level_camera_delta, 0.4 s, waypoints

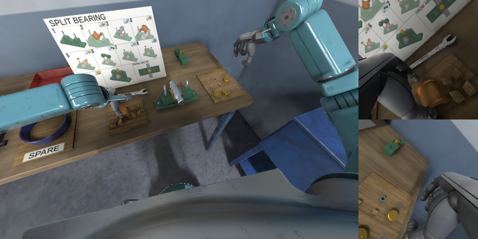R 260 305 493, 0 100 0, -23 0 97, 28, tips 16 17 107, 16 76 108, 6 44 74. L -251 399 305, 0 100 0, 40 0 -92, 39, tips 15 -9 124, 15 -84 126, 6 -44 74. Base. Camera 447, 0 85 53, 100 0 0

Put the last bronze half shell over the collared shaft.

R500500500500500500501t500500500i500500500m500500500 L500510499500500500501t500499500i500500500m500499500 B500500500
